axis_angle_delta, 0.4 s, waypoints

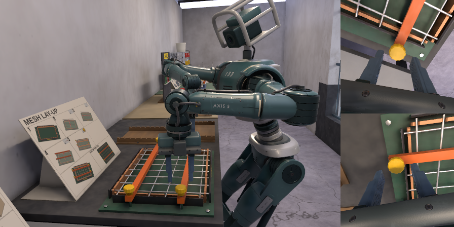R 283 67 101, 0 -1 -100, 9 100 -1, 46. L 369 500 101, 1 0 -100, -100 3 -1, 46. Base. Camera 411 1190 436, -3 -97 -22, -100 4 -5

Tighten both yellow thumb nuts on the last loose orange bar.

right position: 0.0 -0.1 -1.1; rotation: -0.01 0.11 0.99 2.8
left position: 0.0 -0.2 -1.0; rotation: 0.00 -0.04 1.00 2.5
base: 0.0 0.0 0.0
